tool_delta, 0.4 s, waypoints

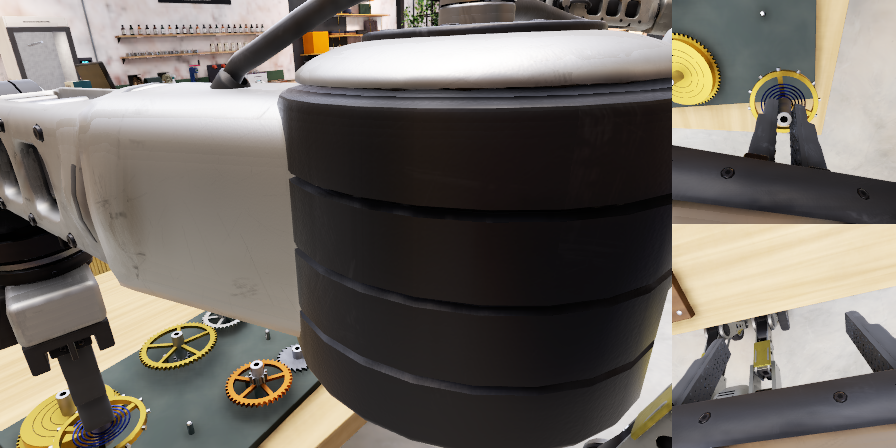R 382 152 860, 0 100 0, 69 0 73, 110. L -207 238 270, 0 100 1, 60 1 -80, 13. Base. Camera 363, -3 36 93, 100 7 0

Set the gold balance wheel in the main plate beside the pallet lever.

R500500500 L586478469499499500487
